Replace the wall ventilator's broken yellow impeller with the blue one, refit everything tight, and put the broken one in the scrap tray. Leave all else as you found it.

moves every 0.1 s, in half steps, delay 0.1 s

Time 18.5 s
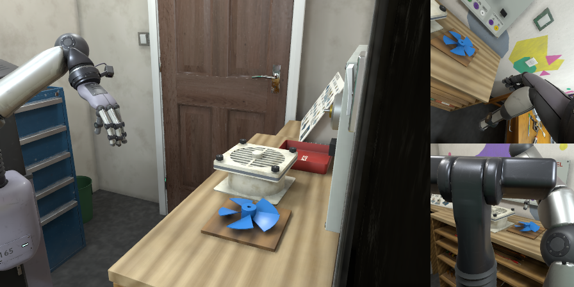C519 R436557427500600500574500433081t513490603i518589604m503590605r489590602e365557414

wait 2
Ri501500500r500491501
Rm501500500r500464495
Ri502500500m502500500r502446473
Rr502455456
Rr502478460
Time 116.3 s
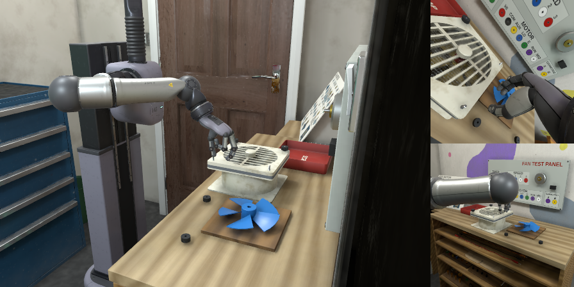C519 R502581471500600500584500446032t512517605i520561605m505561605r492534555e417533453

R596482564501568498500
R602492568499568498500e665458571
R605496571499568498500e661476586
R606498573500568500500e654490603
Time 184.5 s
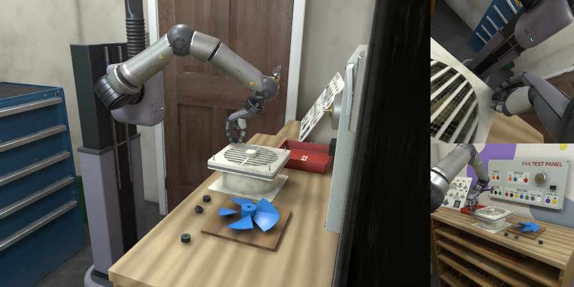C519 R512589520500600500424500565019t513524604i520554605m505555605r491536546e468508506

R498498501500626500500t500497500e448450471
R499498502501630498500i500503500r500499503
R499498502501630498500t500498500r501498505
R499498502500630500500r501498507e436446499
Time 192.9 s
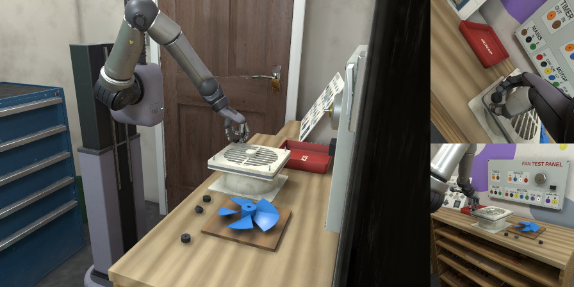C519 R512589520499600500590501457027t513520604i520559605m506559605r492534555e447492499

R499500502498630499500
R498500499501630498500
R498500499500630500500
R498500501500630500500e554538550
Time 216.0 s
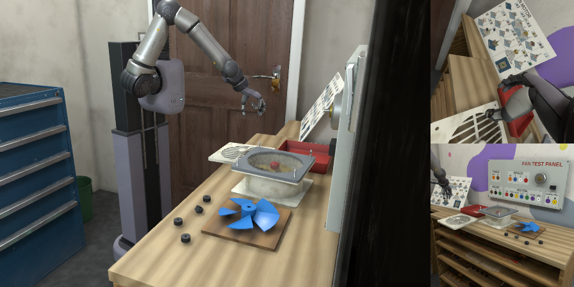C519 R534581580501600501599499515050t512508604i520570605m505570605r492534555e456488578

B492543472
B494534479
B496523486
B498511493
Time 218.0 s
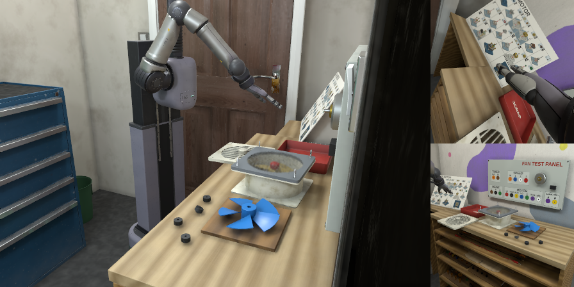C519 R540581588501600501600499506040t558573573i529622579m505629586r481620584e461488590

R486476417515550477500m500494505r501494505
R478470392519566470500i500500499m500506493r499506494
R476468379522574465500t499501500i499497502m500503497r500503497
R474470377523576461500t498502500i498491507m500495503r500496502
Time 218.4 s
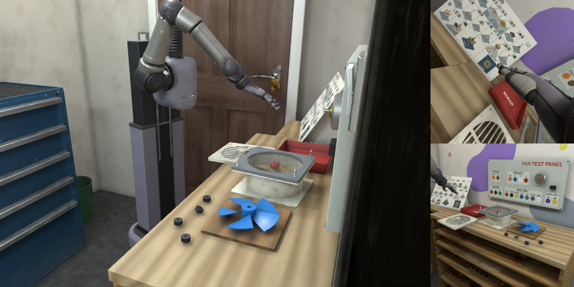C519 R537577573517598507595485473032t558573572i528615587m505621594r482615590e449490566

R474470377522574456500t496503499i497483512m500486510r502485510
R475470381522570452500t496503499i497481512m500486508r502482511
R475474387519568447500i498482509m500489505r502481510
R473478395514566442500t503498501i502511493m500510492r499509494
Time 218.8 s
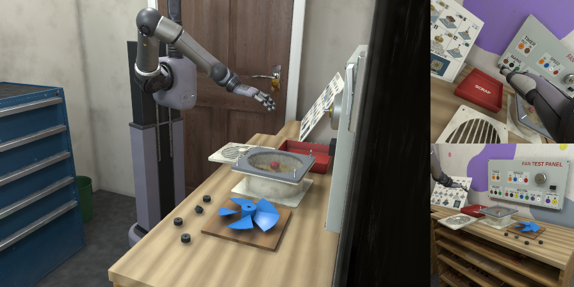C519 R534571551547588507567469432013t554576572i525597599m505607605r484600599e435502545

R474486408508568442500t504497501
R476490423505570445500r498515491
R480498438507574454500
R482506451515576463500i500501499
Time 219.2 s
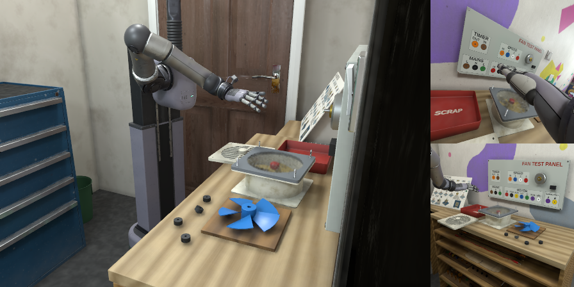C519 R530568534573567485520459411028t557574573i527610591m505618596r482611592e435512537

R483510456528576468500
R485514458539572471500
R487514457550566470500
R490514456557560468500
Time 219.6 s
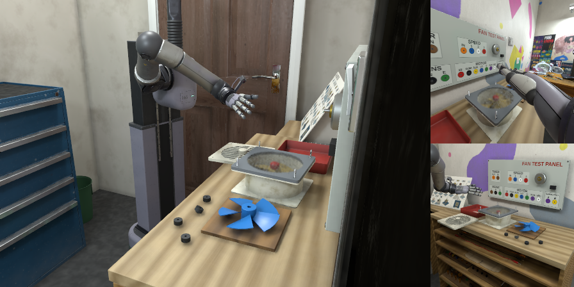C519 R527570524573557462470477407028t558574573i527611591m505619596r482612592e443517535

R490514454558556462500e489538478
R491512450557554460500
R490512447555554459500
R492510446554554457500
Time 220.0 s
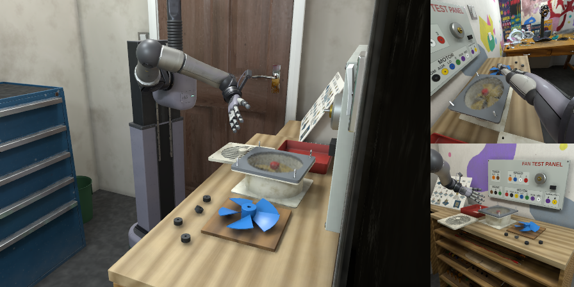C519 R525573515572555457439519423028t558574573i527611591m505619596r482612592e441523532

R492510446554556457500
R494510446554556457500
R495508445551556458500
R495508445551558460500
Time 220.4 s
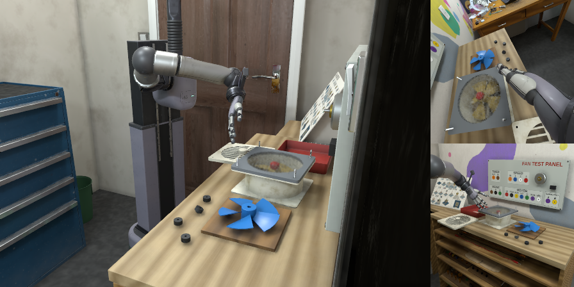C519 R523575505570551450429558460029t558574573i527611591m505619596r482612592e438528529

R494506453545550467500
R498504464534540474500
R498500479521524483500
hold
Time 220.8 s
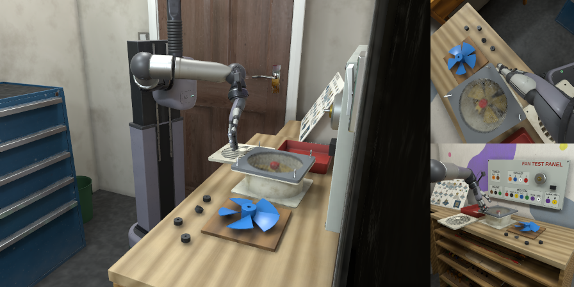C519 R522576496564552443437577499029t558574573i527611591m505619596r482612592e438531528

hold
hold
R501500502499500502500
R511512497506506514500
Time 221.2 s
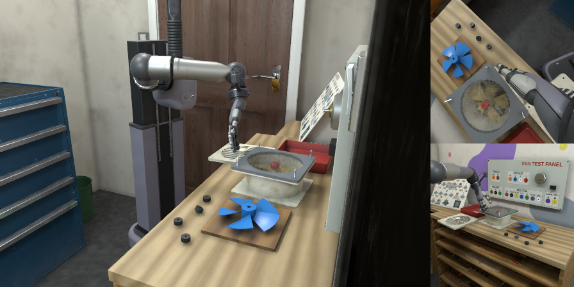C519 R522576495564552443438579503029t558574573i527611591m505619596r482612592e437531528

R521524491513510528500
R530534488518508538500
R535538487520504541500
R533540484522502541500
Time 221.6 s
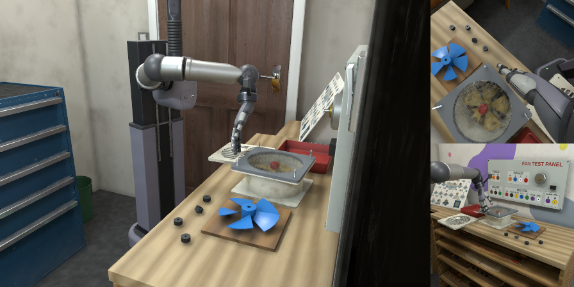C519 R526582493549569446424564513029t558574573i527611591m505619596r482612592e453533532

R531538486520500539500
R528526487513500527500
R525510490
R519498491
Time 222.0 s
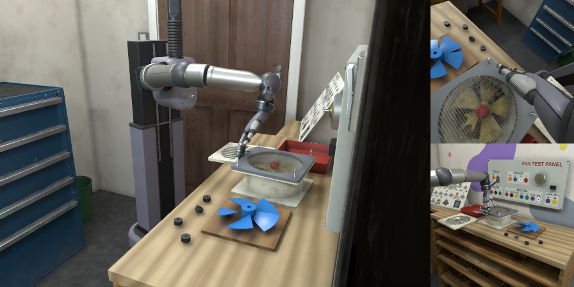C519 R531588490535582454414547518029t558574573i527611591m505619596r482612592e471540541

R512494493
R505488497493500488500
R498482501487500478500
R490474506482500468500r501497502
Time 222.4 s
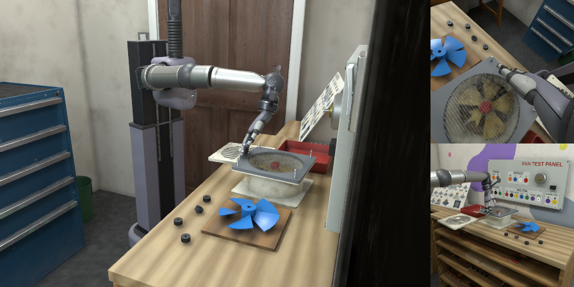C519 R533587489539578451416552517029t558574573i527611591m505620595r482614590e470539540

R485472508481500464500m500498501
R484472512480500461500r501496502
R482476512480500461500m500498502r501496503
R482478512480500461500m500498502e413492470
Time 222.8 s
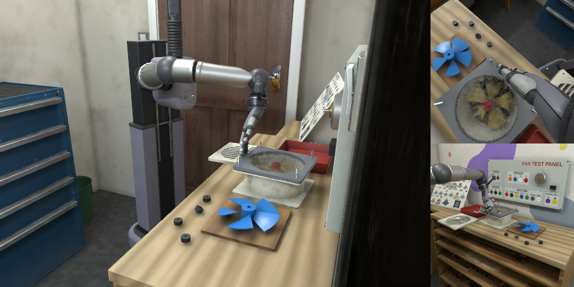C519 R530582490554561443430571509029t558574573i527611591m505619595r482613590e453533532

R482482512480500461500r501496503
R482482514480500459500r501496503
R482486514480500459500m500498501
R482488514480500459500r501496503
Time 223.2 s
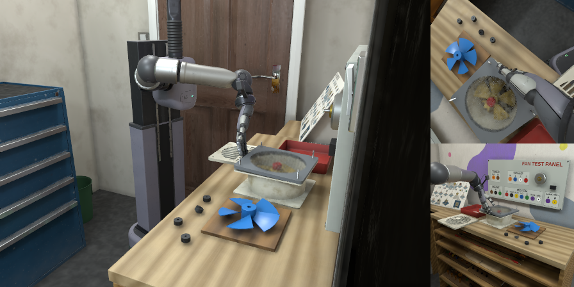C519 R527579492566540436448586500029t558574573i527611591m505619596r482612591e440533528

R481490516480500461500
R481492516480500461500m499498501r500496504
R481492516478498461500
R480496513478498461500m499499501
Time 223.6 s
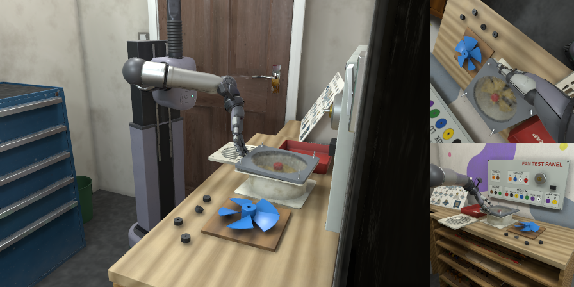C519 R524577494573515433469594488028t558574573i527611591m505618596r483612591e429536527

R480498513480500461500
R480500513480500461500
R482502514480500461500m500501500
R482504514480498461500r500497502
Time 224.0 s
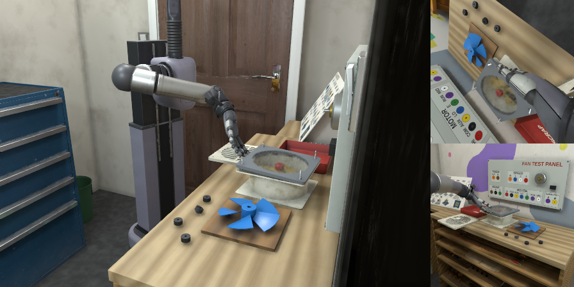C519 R520576496573489433492597476028t558574573i527611591m504618596r483611592e421541526

R482506514480500461500
R482508514480500461500
R482508512478500461500r500498501
R482510512478500461500
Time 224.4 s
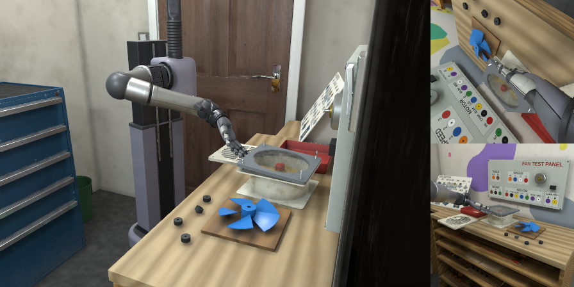C519 R516577498568465436514592464029t558574573i527611591m504619596r483610593e416548526

R485512510480498461500m500500499r499499500
R493508504490496470500
R502500494504492485500
R507492483516490494500r499500500
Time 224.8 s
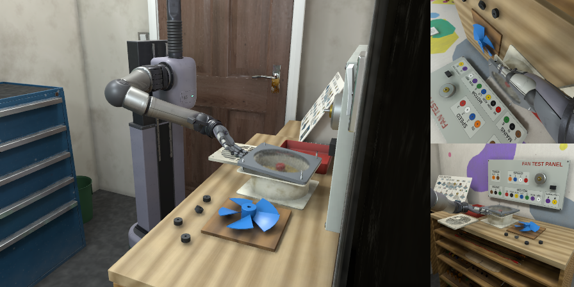C519 R514579499561449440531585459028t558574573i527611591m504618595r482610592e415552526

R508490479521486498500
R505492483517488499500
hold
Rr501500500
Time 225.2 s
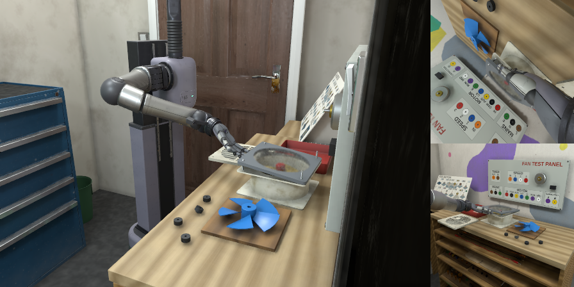C519 R515578496565454439535589470028t558574573i527611591m504618595r481611592e412551527

hold
R501498502r501500500
hold
R505500497
R510500493500498500500
R514500487501496498500
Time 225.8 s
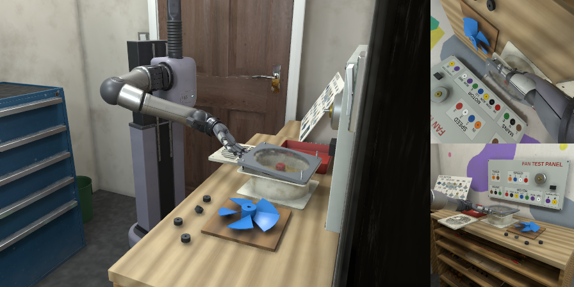C519 R515578495565454439535589470028t558574573i527611591m504618595r482612591e412550527

R516498486
R516498488497496497500
R515500492491498495500
R512502495487498494500r500499501
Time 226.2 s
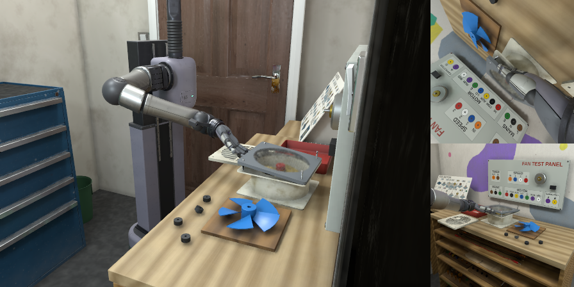C519 R518578492565452442537588469029t558574573i527611591m504618595r482612591e414551527

R511500497485498494500
R513500497483498493500r500500501
R513500497483498493500
R513500497483498493500
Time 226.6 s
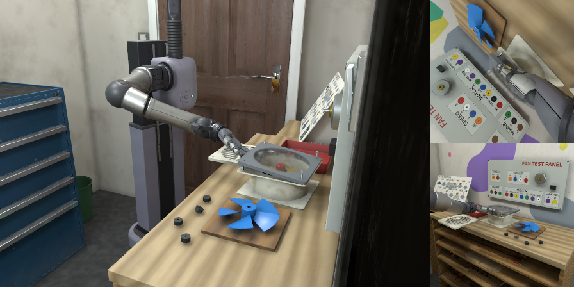C519 R520578492564444447541583462029t558574573i527612590m504618595r482613591e417553526

R513498497483496493500
R514498494487496494500
R520496489i500498501r500498501
R523496486496498499500i500498502
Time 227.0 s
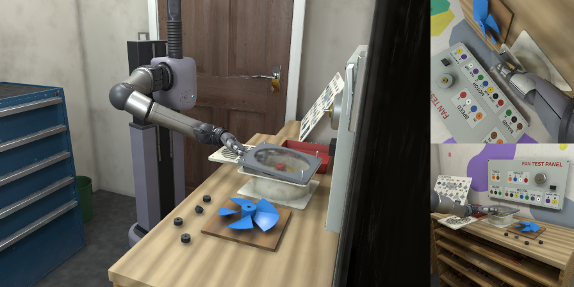C519 R523578490563438453544579456029t558574573i527612590m504618595r483612592e420555526

R523496484498498499500
R515496490496496493500i500498502r499500499
R505494497493496481500
R495492503490496475500i500497502r500501499
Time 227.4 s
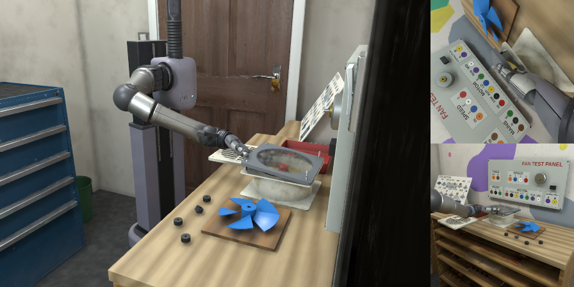C519 R525578488561435456548576456029t558574573i527611590m504618595r482611592e423556526

R491492504489496472500
R493484504491496479500
R495480505i499497502
R499470504e487496501
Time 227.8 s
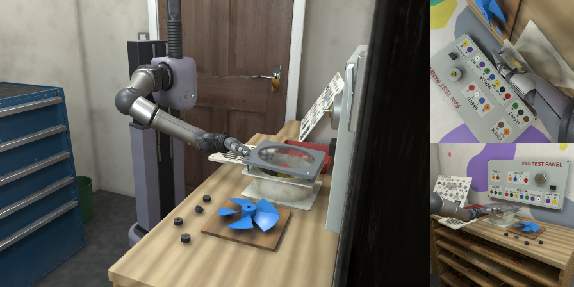C519 R523576489553425460558567453030t558573573i528611590m504619595r482612591e423559526

R499466502i499496503e487496501
R499472502
R499484502
Rt499501499
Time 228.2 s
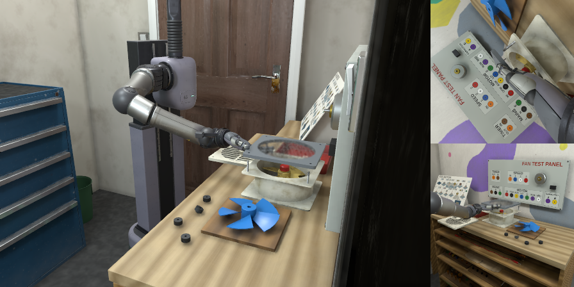C519 R523572488553425460558566453029t558573573i527610591m504619595r482612591e421558526

hold
Rt499502499
hold
R478496513r500499501
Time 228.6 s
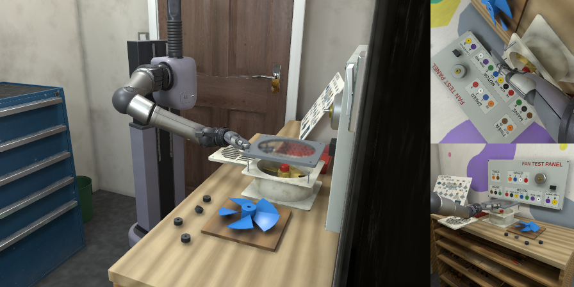C519 R523572489553425460558566453029t558573573i527610591m504619595r482612591e421558526

R445496524
R418496535r500500501
R406496540
R405498542499498498500i500498502
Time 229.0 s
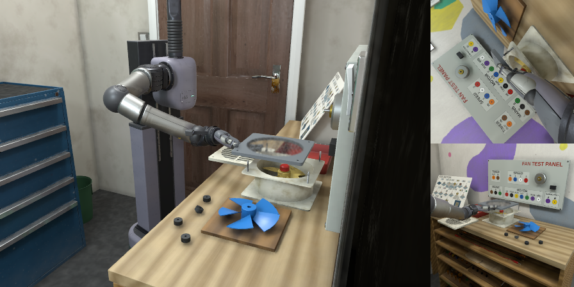C519 R511571493553426460558567453029t558574573i527610591m504619595r482612591e409557528

R408498541r500499500
R408498541
R406496540498498499500t500501498i500497503
R406496540
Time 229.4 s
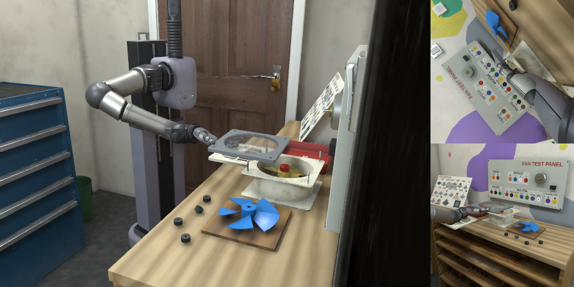C519 R494572501554425461559566454029t558574573i527611590m504619595r482612591e393555535

R408498541t499501498
R415504539500498500500i500496503
R424514533
R439530527499498498500t499502499i500496503
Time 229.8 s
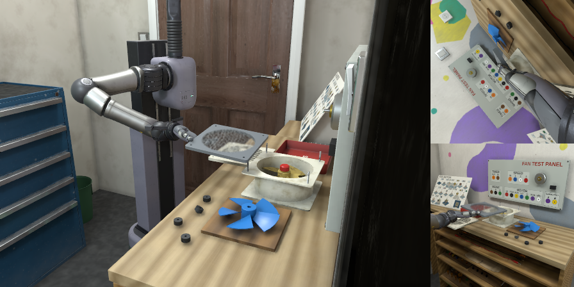C519 R478572507554426461559567455029t558573572i527611591m504619595r482611591e379553546

R455548519499498498500i500496502
R474568511
R491582504
R500586500i499497502
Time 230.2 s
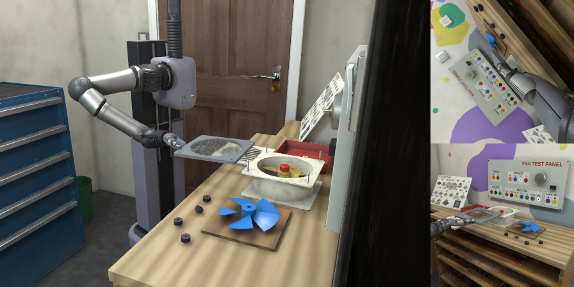C519 R472584510554425462560566455028t558574572i527610591m504619595r482611591e379554545

R504582499
R504572499t499501499
R504560499i500497502
R504546501t499501500
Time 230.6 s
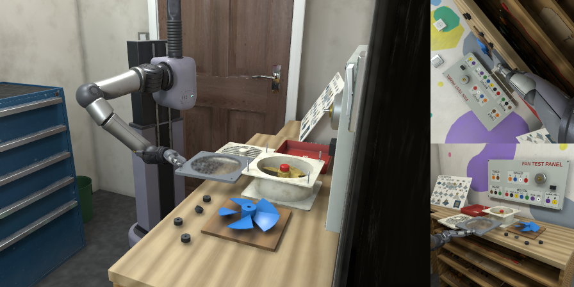C519 R472597509554425462560566455028t558574572i527610591m504619595r482612591e389558538

R504536501i500498502
R502522501
R502510501
Ri500497502
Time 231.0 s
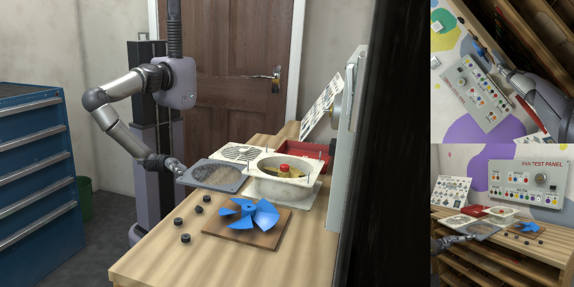C519 R473602509554425462560566455029t558574573i527611591m504619595r482612591e393560536

Rt499502499
hold
Ri501497502
hold
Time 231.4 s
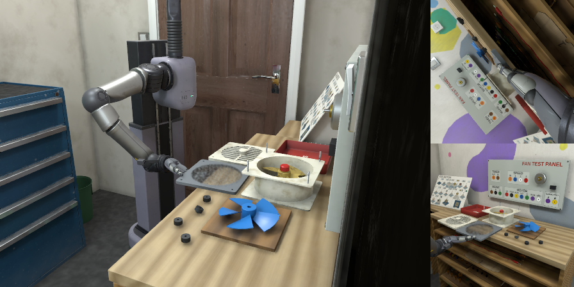C519 R473603509554425462560566455028t558574573i527611590m504619595r482612591e393560536

Rt500501499
R502496501
hold
Rt499501499
hold
Rt500500499
Rt499501499
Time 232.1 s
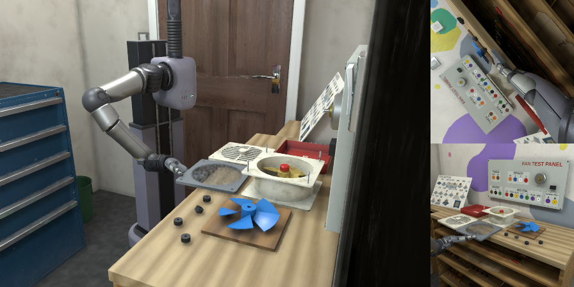C519 R473602509554425462560566455029t558574573i527611591m504619595r482612591e393560536

Rt498501499i500502499m500505497r500504496
Ri501511490m500512489r498513487
Ri502513486m500512487r498513487
Rt498502499i502511486r499508491
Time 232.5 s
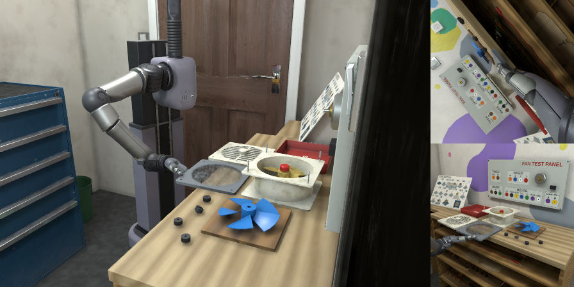C519 R473602509554425462560566455036t557574572i528617585m504627589r481620584e393560536

Rt500501500i501507490
Rt501500501
Rt501499501i500500501
Ri499497504
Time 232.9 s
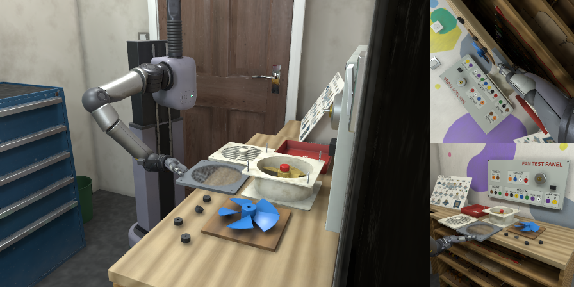C519 R473602509554425462560566455041t557574572i530626573m504630585r481623581e393560536

R502500501498500501500
R503500503495500505500r500502497
R503502505490500507500r500502498
R503502505485500508500e497508503
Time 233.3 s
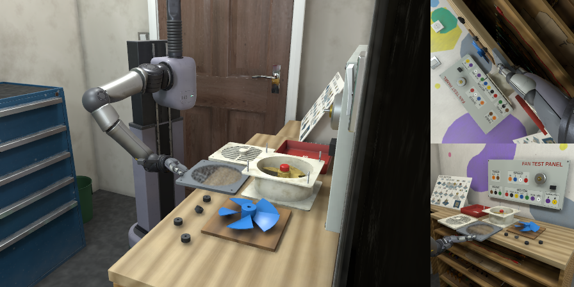C519 R473602509555425464559566453040t557574573i529623578m504630585r481623581e393560536

R502504507483500510500
R500504506483500510500
R495504509485500508500
R486502513490500506500
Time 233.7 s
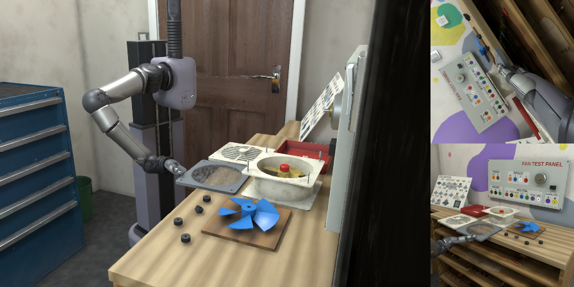C519 R473603510559425471555564447040t557574573i529623578m504630585r481624578e393562536

R474500518
R463500523
R455500527
R450500532
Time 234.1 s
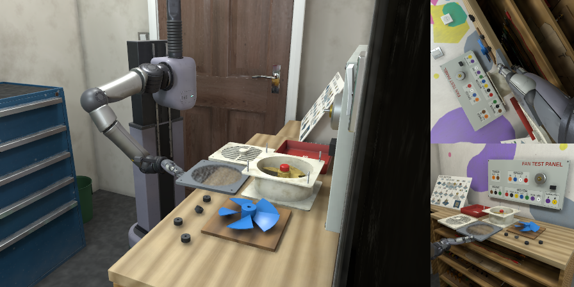C519 R468604514561425473554564445040t557574573i529623578m504630585r481624578e389560538

R445498534
R442498536
R448498531
R467498520
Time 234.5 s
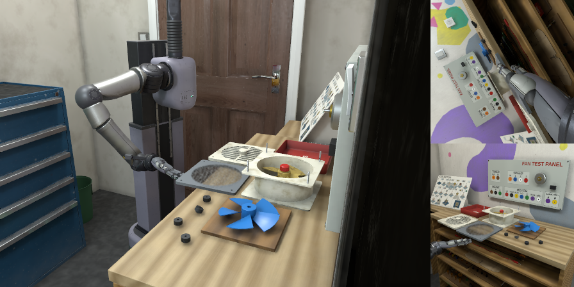C519 R458604519561425473554564445040t557574573i529623578m504630585r481624578e383558542

R485498510
R497500503
hold
hold
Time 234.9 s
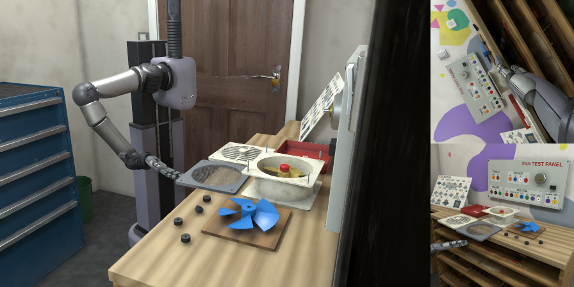C519 R455604521561425473554564445040t557574573i529623578m504630585r481624578e382557543

hold
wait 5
Re506500493
hold
Re503500497
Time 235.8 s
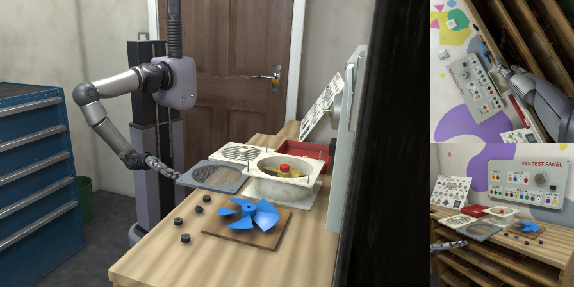C519 R455604521561425473554563445040t557574573i529623578m504630585r481624578e383557542

Re500502500
Re500502500
Re501500498
R505494504499496502500e495498503
